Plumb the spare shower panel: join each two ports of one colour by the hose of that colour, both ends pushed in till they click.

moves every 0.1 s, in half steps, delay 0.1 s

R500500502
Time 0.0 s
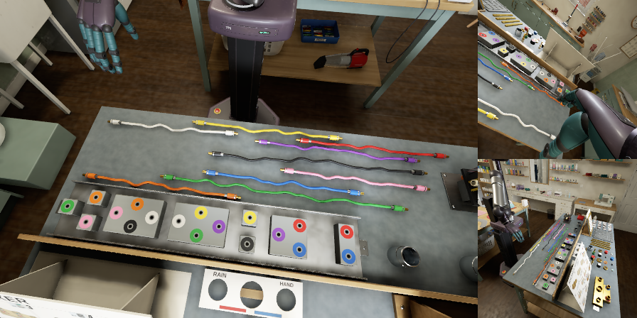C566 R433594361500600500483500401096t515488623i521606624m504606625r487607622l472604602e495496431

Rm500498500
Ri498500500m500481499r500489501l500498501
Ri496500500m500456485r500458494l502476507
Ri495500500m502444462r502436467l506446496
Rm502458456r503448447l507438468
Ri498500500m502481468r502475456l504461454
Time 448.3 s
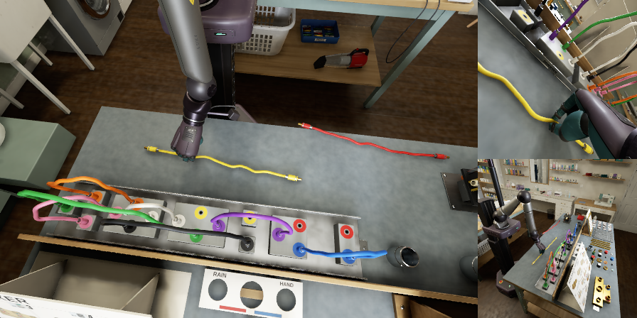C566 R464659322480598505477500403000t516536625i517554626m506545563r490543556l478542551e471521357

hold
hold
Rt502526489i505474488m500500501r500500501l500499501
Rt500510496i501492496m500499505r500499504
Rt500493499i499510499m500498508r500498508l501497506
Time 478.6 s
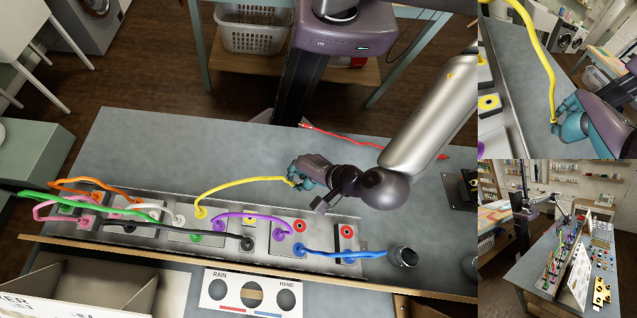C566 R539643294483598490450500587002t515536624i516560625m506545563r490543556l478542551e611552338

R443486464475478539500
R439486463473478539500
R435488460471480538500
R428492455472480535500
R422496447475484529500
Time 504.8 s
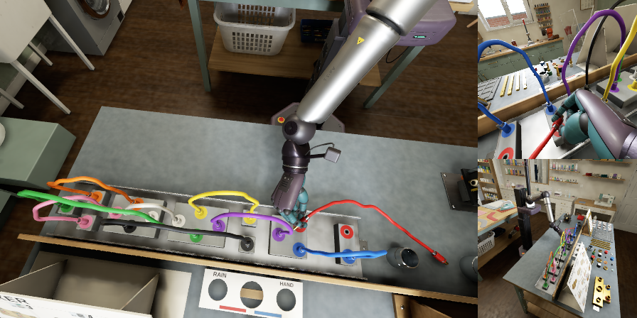C566 R543643269549569447427500432000t495543618i519544620m507545562r490543556l478542551e578542354

Rt521520492i502489494
Rt509510496i500501503
Ri500500501
Rt506482510i496522513m499497512r500497510l501497509
Rt504478510
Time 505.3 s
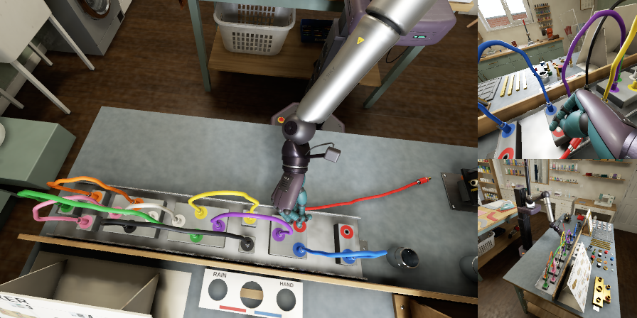C566 R543643269549569447427500432000t511559614i521530613m507547563r490543556l478542551e578542354

Ri496519511r500498509
Rt505489505
hold
Rt506489504i498514505
R507498504503496505500t505479503i497526504
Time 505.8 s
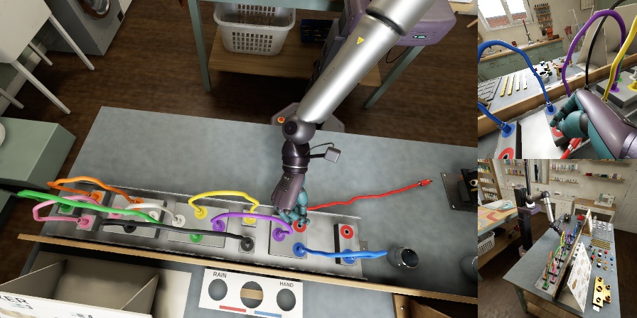C566 R543643269549569447427500432000t508549621i519540621m506543574r490540566l479539560e578542354

R515498507510488510500t506479503i497526504
R524496510518480521500i499521503
R530496513526472529500i500508501
R534496514531466536500i500502500
R536496514531462542500
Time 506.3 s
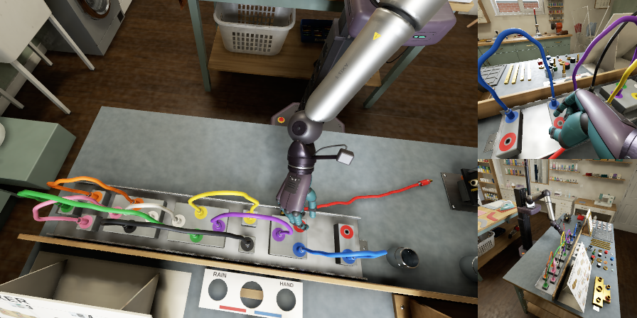C566 R547643271546580461436499423010t514529624i517565626m506543574r490540566l479539560e582539353

R536496512529460546500
R536498512526460547500t501500501i499500500
R536498512524460549500
R536500514521460550500
R536498514519460552500
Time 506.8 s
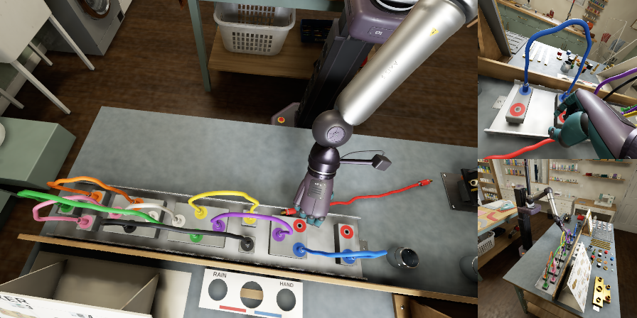C566 R554644274521597490462499408011t515528625i516565626m506543574r490540566l479539560e595534351

R536500514517460553500
R538502515513460552500
R537502517508460553500
R537504519504460552500e562490500
R536508523502460552500e599512490
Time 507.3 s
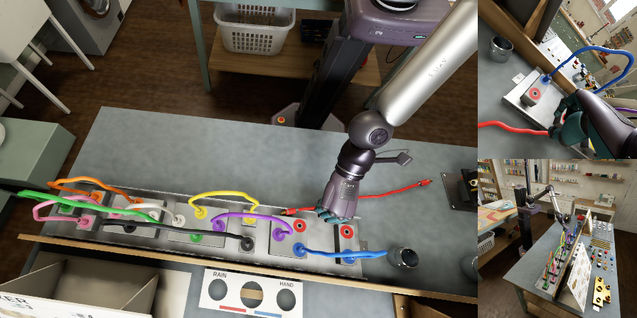C566 R560644277483599500492499400011t515528625i516565626m506543574r490540566l479539560e608530351

R538512523500460553500e644544480
R538510523496460554500e672572482
R538508523492462554500e679598490
R536508523491464549500e664614501
R534514522491472539500e627604509
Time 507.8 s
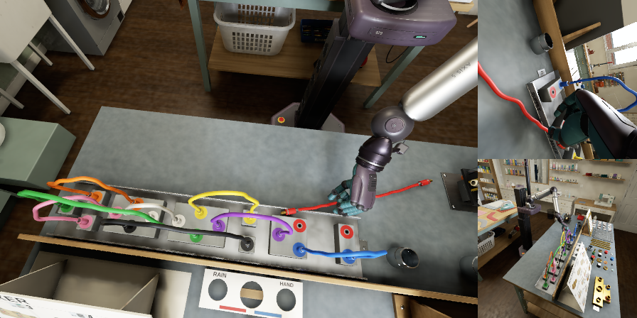C566 R567646282448585488521500402011t515528625i516565626m506543574r490540566l479539560e637539348

R529524519e582582509
R519526515496494509500e544550506
Re518526502
hold
hold
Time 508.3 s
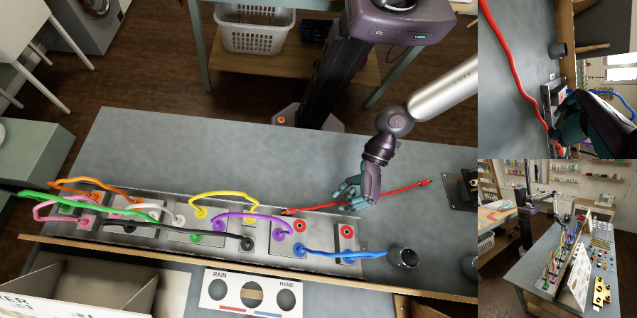C566 R572650285439576480531500405011t515528625i516565626m506543574r490540566l479539560e655555350

hold
R500522502
R500542502
R498552502
R497546503
R497528503
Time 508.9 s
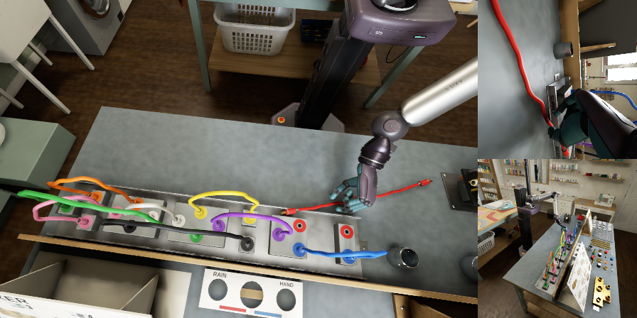C566 R572656284439576480531500405011t515528625i516565626m506543574r490540566l479539560e656560349

hold
R500502502
hold
Rt500506500i500494500
hold
Rt500506500i500493500
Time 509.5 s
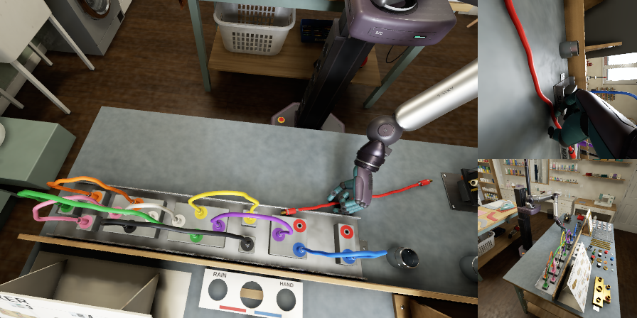C566 R572659285439576480531500405010t515529625i516564626m506543574r490540566l479539560e656564348

Rt500505500i500493500
Rt500505500i501493500
Rt500505499i501493499
Rt500507499i501492498
Rt500508499i501492498
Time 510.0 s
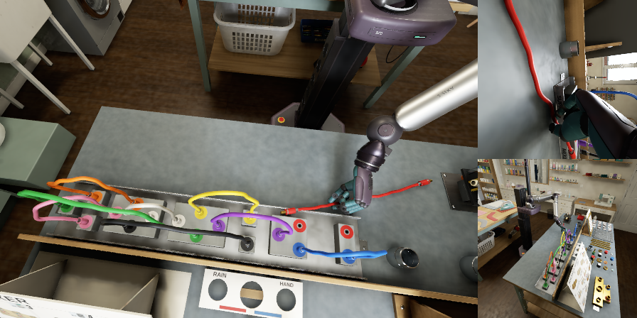C566 R572659285439576480531500405000t515535625i516555627m506543574r490540566l479539560e656564348

Rt501513496i502487495m500500499r500500499l500500499
Rt503524491i505475490m500500497r500500497l500500497
Rt504532485i507466483l501500497
Rm501500497r500500497
Rm501500497r500500497l501501497
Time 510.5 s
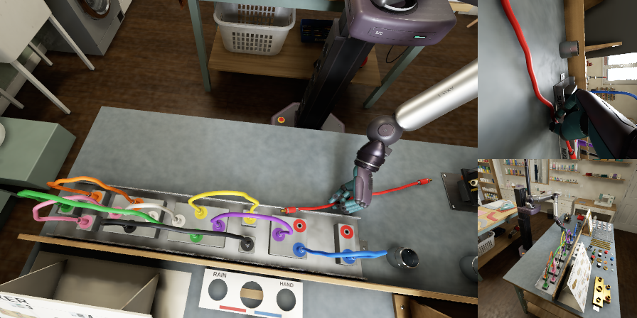C566 R572659285439576480531500405000t516537625i516554626m506544572r490540564l479539558e656564348

Rm500500497
Rm500500497r500500497
Rm500500497r500500497l500500498
Rm500500497l500500498
Rm500500497r500501497l500500498
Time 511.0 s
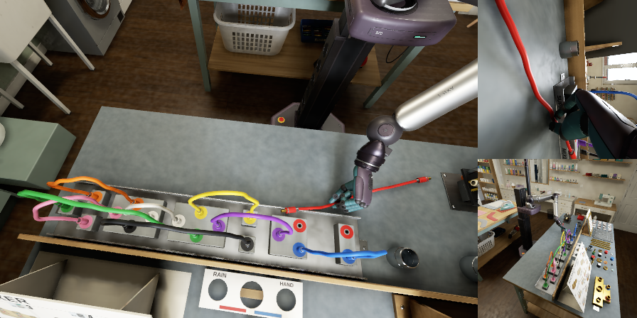C566 R572659285439576480531500405000t516537625i516553626m506544567r490540560l479540554e656564348

Rm500500497l500501498
Rm500501498
Rm500501498r499501499
Rm500501499l500501499
Rr499501499
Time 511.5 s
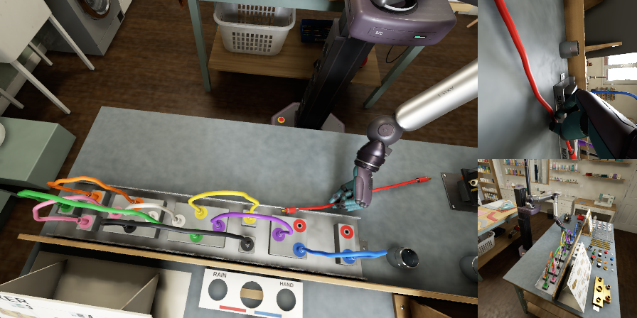C566 R572659285439576480531500405000t516537625i516553626m506545563r490542557l478541551e656564348

Rr500501499
R498500502
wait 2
R498474502r500501500
R495446505500502500500
R487416513500512500500e502420517
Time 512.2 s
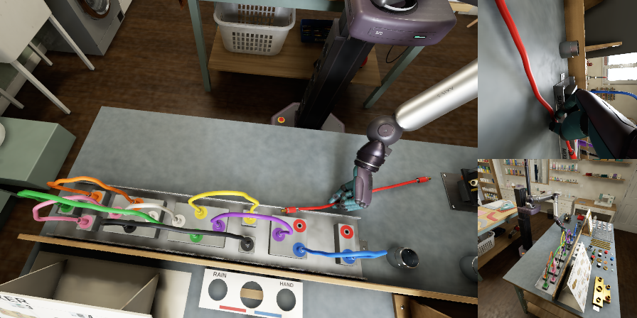C566 R572659285439576480531500405000t516537625i516553626m506545563r490543556l478541551e656563348

R475406529500520500500e501410523
R454426555500530500500e498432518
R434460581500536500500e492462508
R418488596500538500500e488490497
R418506598500538500500e484514488
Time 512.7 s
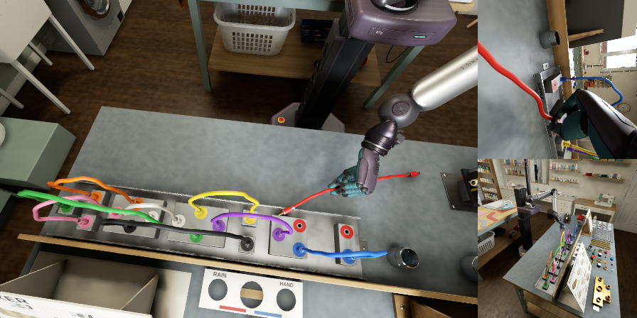C566 R565643293436576490516500401000t516537625i516553626m506545563r490543556l478541551e655548352

R435538577500534500500e492546482
R455566553500528500500e499572479
R475574527e502582482
R489564514e505570489
R497548505500502500500e506554493
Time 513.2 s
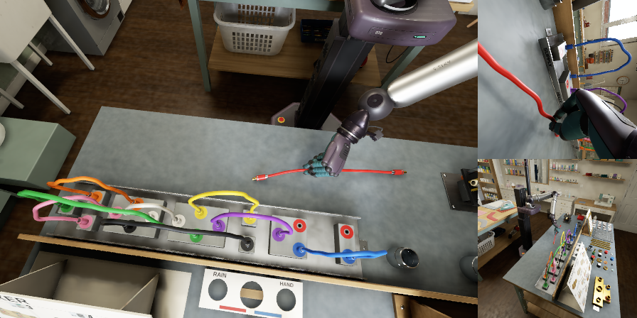C566 R552652308436577505492500400000t516537625i516553626m506545563r490543556l478541551e653558348

R500536502
R500522502
hold
hold
hold
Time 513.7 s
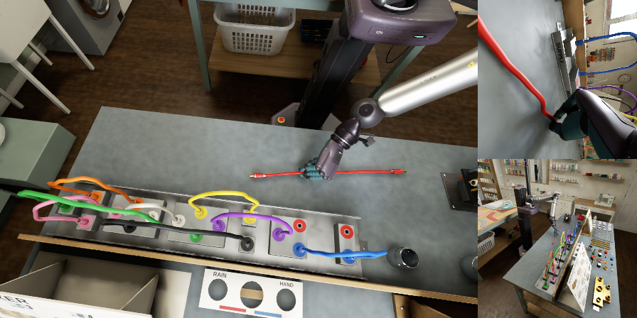C566 R552660309436577505491500400000t516537625i516553626m506545563r490543556l478541551e654566347

hold
Rt502528488i505472487m500500501l500500501
Rt500513494i502489494m500499505r500500503l500500503
Rt499495498i499508499m500499509r500496506l501498507
Rt499489499i498516499m500501508r500496507l500499505
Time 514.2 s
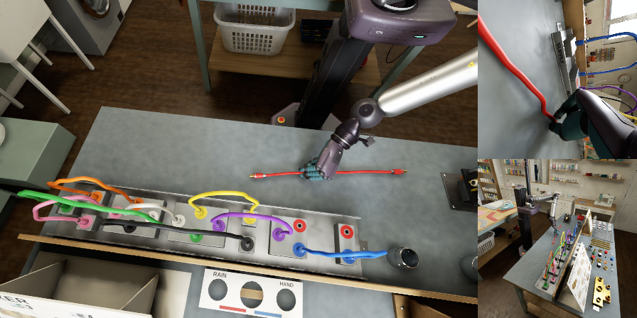C566 R552660309436577505491500400000t515537625i516554626m506544566r490543558l478541553e654566347

Rt500486500i499516499m500500502r500498506l500499503
Rt500490501i499511500m500500502r500500504l500500502
Rt500497500i500503500r500500502
Rr500500502
Rt500501500m500500502l501500501
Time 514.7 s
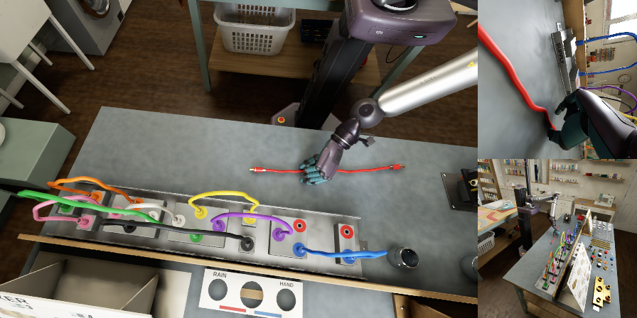C566 R552660309436577505492500400017t515525624i515570625m507544572r490540565l478540558e654566347

hold
R497488503
R493468505l500499501
R474450517500498502500
R445444533501496504500
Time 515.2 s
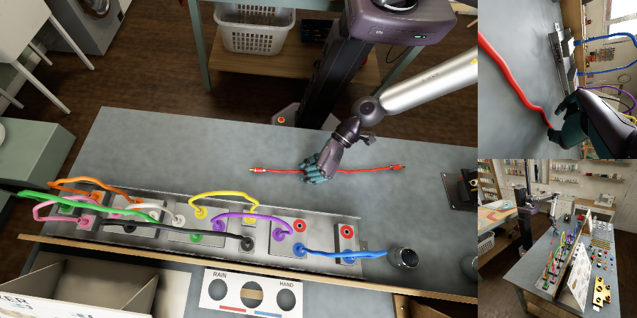C566 R551657309436577505492500400016t515525624i515569625m507544574r490540566l479539559e654564347

R417450551500490510500
R397460565500484516500e442536474
R390474567500482518500t500502500i500499500e435558471
R395486566500482516500t501511498i501490498m500500499r500501498l500501498e429568471
R414500552501488513500t500503500i500498500m499500500r500500499l501500500
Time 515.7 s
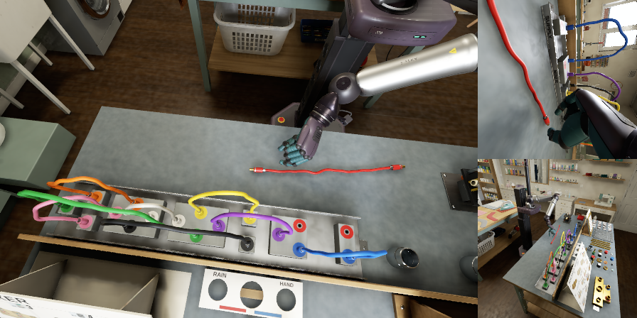C566 R532647320429570499501500400015t515526624i515569625m507544574r490540566l479539560e644564343

R440516538t501512497i501489497m500500498r500501498l500500499
R466520521t499497501i499504501m500500501r500500501l500500501
R485514511t501507498i501494498m500500499r500500499l500500499
Rt499493502i499505502m500500502r500500501l500500501
Rt500495501
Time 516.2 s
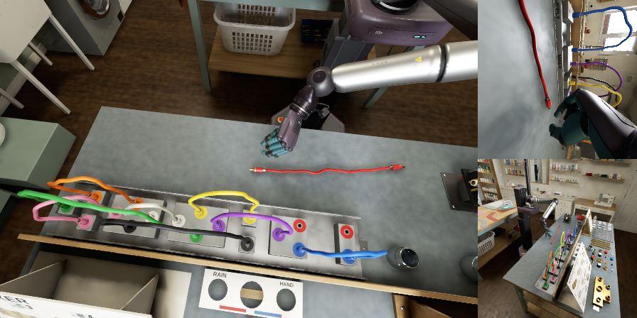C566 R522650325426567496505500400003t515534623i516561624m506544573r490540565l479539559e633574340

hold
hold
B504500500
B516500500
B530500501
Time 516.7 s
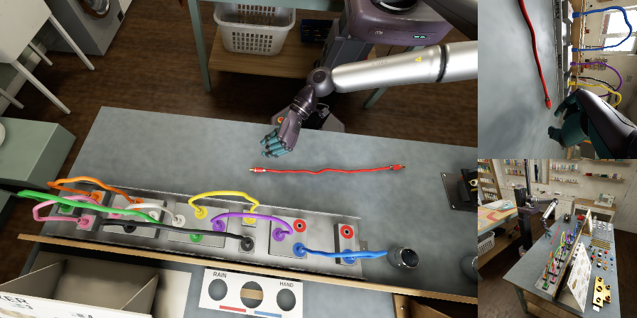C566 R522650325426567496505500400011t515528624i515566625m506544574r490540566l478539560e633574339

B540500501
B540500500
B530500500
B513500500
hold
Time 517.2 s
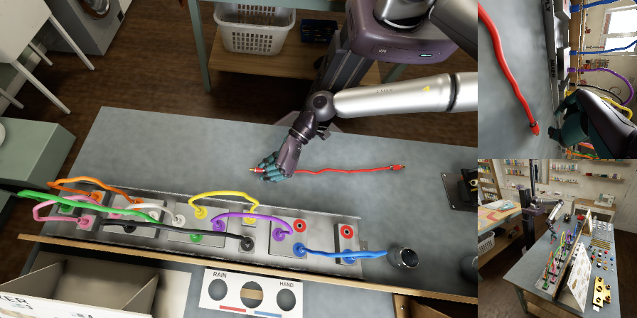C566 R520650305426567497505501400011t515528624i515566625m506544574r490540566l478539560e631574322

hold
hold
R499504496500498500500
hold
hold
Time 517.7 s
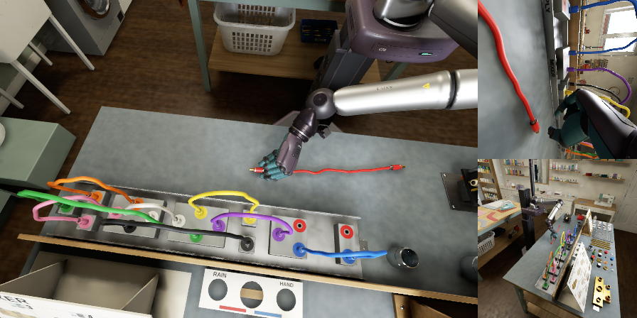C566 R520650307426567496506500400011t515528624i515566625m506544574r490540566l478539560e631574322

hold
R499508512496504499500
R499520520492510500500
R499536524490514500500
R499542524490516500500
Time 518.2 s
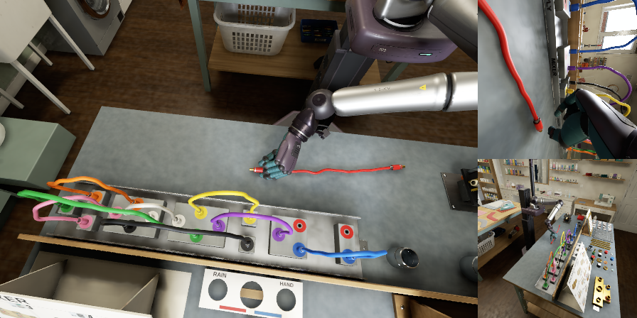C566 R520652309426567497502497400011t515528624i515566625m506544574r490540566l478539560e631576321

R500542516492510500500
R500536510
R501522504498502500500
R500510502
hold
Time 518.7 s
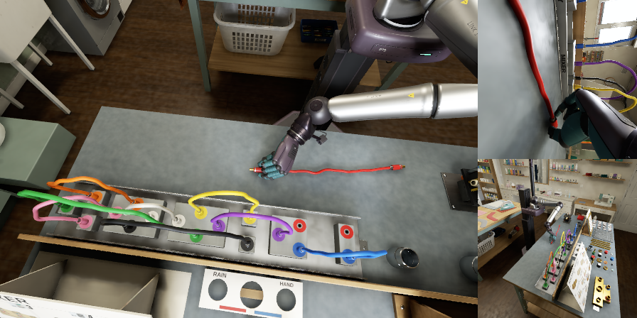C566 R520660311426567498496493400011t515528624i515566625m506544574r490540566l478539560e631583322

hold
Rt500505500i500495500
hold
Ri500495500
Rt501504500i501495500
Rt500499500
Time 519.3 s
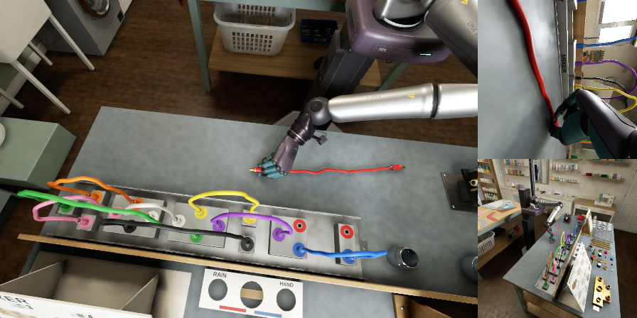C566 R520660311426567498496493400005t514532624i515561626m506544575r490540566l478539560e631583322

Rt501508497i501491497m500500499r500500499l501500499
Rt502515495i502486494m500500497r500500497l501500497
Ri502488495
Ri502488496m500500497r500500497l501500497
Rm500500497r500500497l501500497
Rm500500497
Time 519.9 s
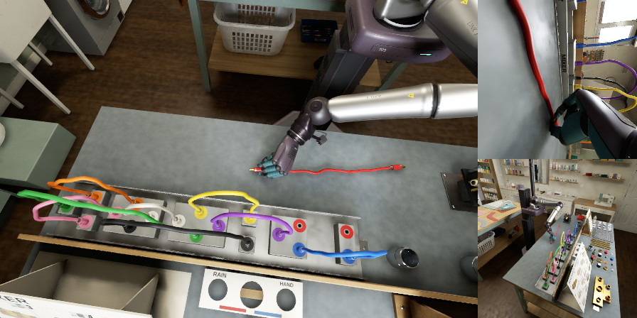C566 R520660311426567498496493400003t515534624i516559625m507544572r490540563l479539557e631583322

Rm500500497r500500497l500500498
Rm500500497r500500497l500500498
hold
Rm500500497r500501498l500501498
hold
Rm500500497r499501498
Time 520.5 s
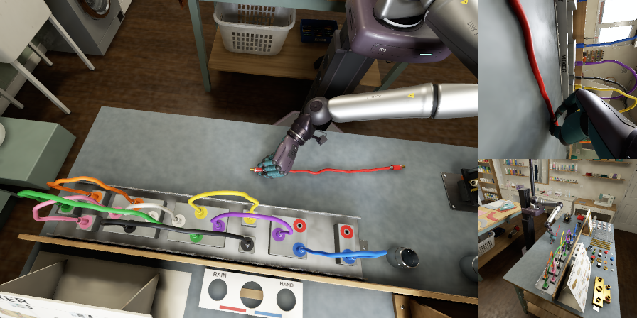C566 R520660311426567498496493400003t515534624i516559625m507544566r491541558l479540552e631583322

hold
R500496502t502515495i502486495m500501498r499501499l500501499
R498474502t502516494i503485494
R493448496t502517494i503484494r500502499e498462498
R473424482l500501500e485442494
R450416466
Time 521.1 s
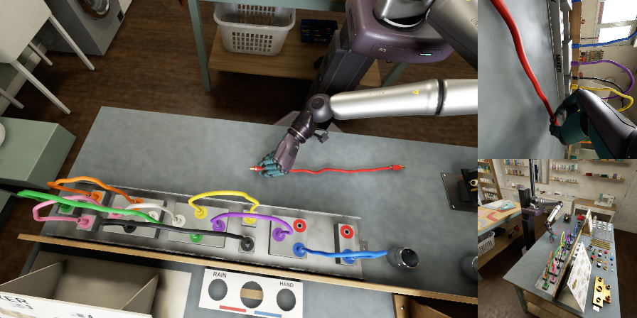C566 R519655311426567498496493400003t515534624i516559625m507545563r490542556l478541551e631580322

R429426451497498495500
R420442445494496490500
R428458449486490478500e396440499
R445468454479486468500e386442507
R466474461474484459500t503520493i503480492e388446513
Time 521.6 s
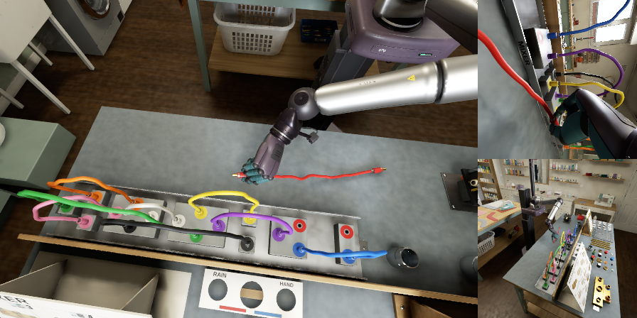C566 R505642299432573492499489401003t515534624i516559625m507545563r490543556l478542551e617566320

R486478464473484455500t504524491i504477490
R503482468473486455500t504527489i505474488
R517488471476488453500t504531486i506471485
R524492475476492451500t504529487i506472486m500500499
R527494480478496452500t503521492i504479491r500501499l500500499
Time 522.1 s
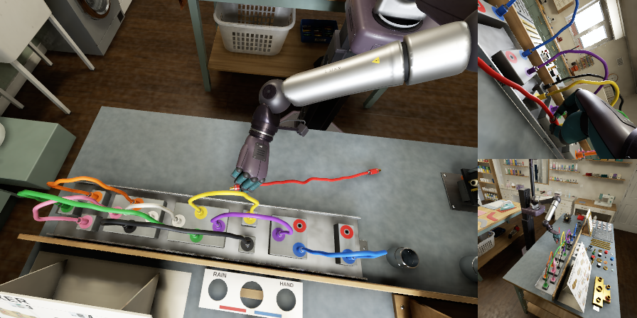C566 R505639291460587472502470405002t515535624i516559625m507545563r490543556l478542551e597555324

R529496482481502450500t503516495i503484494e455486516
R530498484483504449500e462490514
R531498482485510449500
R528498484487514450500
R528498484489516450500
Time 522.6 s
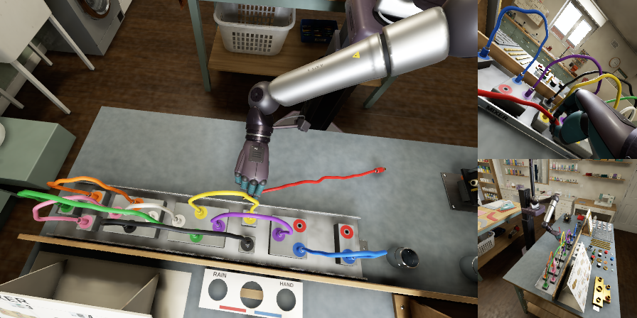C566 R512639286493591460486459410003t514534624i517559625m507545562r490544555l478542550e587551327

R530498484491518451500
R531500482493520451500
R531500482495520452500
R533500481497522452500
R533500481499522451500e501488504
